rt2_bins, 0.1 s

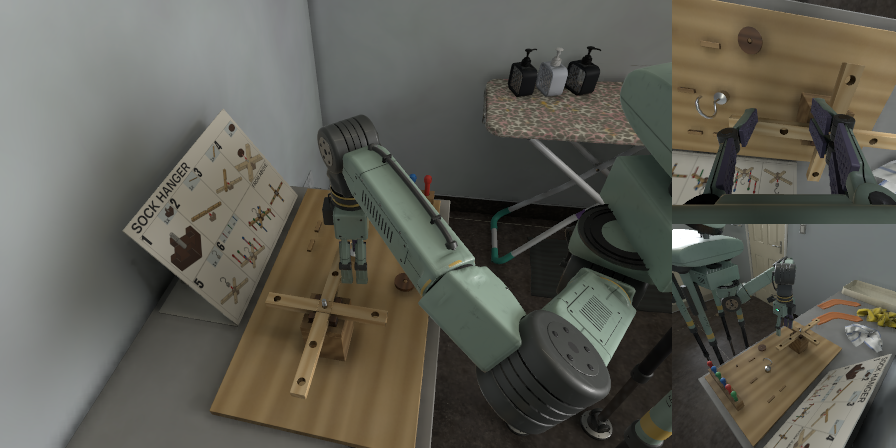R 632 -50 176, 1 1 -100, 7 100 1, 64. Base. Camera 600 451 757, 9 -71 -70, -100 -4 -9

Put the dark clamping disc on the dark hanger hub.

0 113 120 122 128 128 134 119 128 128 128
